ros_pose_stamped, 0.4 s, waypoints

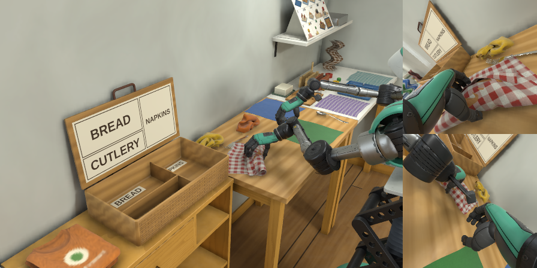R 576 -190 909, 2 1 -100, 69 72 3, 35, tips 15 22 124, 21 72 125, 4 72 125, -13 72 121, -27 75 109. L 627 26 834, 27 21 -94, -75 -57 -34, 62, tips 16 1 124, 21 -77 126, 4 -75 126, -13 -73 122, -28 -70 110. Base. Camera -87 1342 1712, 54 -70 -46, -80 -61 0
right_pose: {position: {x: 0.5762, y: -0.1896, z: 0.9095}, orientation: {x: 0.374, y: 0.927, z: 0.011, w: 0.008}}
right_gripper: {position: 0.0354}
right_thumb: {thumb_x: 0.0148, thumb_y: 0.0215, thumb_z: 0.1240}
right_index: {index_x: 0.0210, index_y: 0.0718, index_z: 0.1250}
right_middle: {middle_x: 0.0041, middle_y: 0.0721, middle_z: 0.1249}
right_ring: {ring_x: -0.0129, ring_y: 0.0720, ring_z: 0.1214}
right_little: {little_x: -0.0274, little_y: 0.0746, little_z: 0.1090}
left_pose: {position: {x: 0.6275, y: 0.0256, z: 0.8338}, orientation: {x: -0.882, y: 0.439, z: -0.075, w: 0.154}}
left_gripper: {position: 0.0621}
left_thumb: {thumb_x: 0.0158, thumb_y: 0.0011, thumb_z: 0.1241}
left_index: {index_x: 0.0211, index_y: -0.0766, index_z: 0.1255}
left_middle: {middle_x: 0.0038, middle_y: -0.0754, middle_z: 0.1256}
left_ring: {ring_x: -0.0128, ring_y: -0.0734, ring_z: 0.1219}
left_little: {little_x: -0.0277, little_y: -0.0699, little_z: 0.1096}
base: {forward: 0.0000, left: 0.0000, turn_left: 0.000}

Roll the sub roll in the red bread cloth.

right_pose: {position: {x: 0.5763, y: -0.1898, z: 0.9094}, orientation: {x: 0.374, y: 0.927, z: 0.011, w: 0.008}}
right_gripper: {position: 0.0359}
right_thumb: {thumb_x: 0.0147, thumb_y: 0.0211, thumb_z: 0.1245}
right_middle: {middle_x: 0.0042, middle_y: 0.0721, middle_z: 0.1249}
right_ring: {ring_x: -0.0129, ring_y: 0.0721, ring_z: 0.1213}
right_little: {little_x: -0.0280, little_y: 0.0742, little_z: 0.1093}
left_pose: {position: {x: 0.6148, y: 0.0235, z: 0.8331}, orientation: {x: -0.876, y: 0.474, z: -0.039, w: 0.078}}
left_gripper: {position: 0.0473}
left_thumb: {thumb_x: 0.0153, thumb_y: -0.0096, thumb_z: 0.1250}
left_index: {index_x: 0.0211, index_y: -0.0714, index_z: 0.1250}
left_middle: {middle_x: 0.0039, middle_y: -0.0711, middle_z: 0.1248}
left_ring: {ring_x: -0.0127, ring_y: -0.0719, ring_z: 0.1217}
left_little: {little_x: -0.0277, little_y: -0.0701, little_z: 0.1096}
base: {forward: 0.0000, left: -0.0001, turn_left: 0.000}
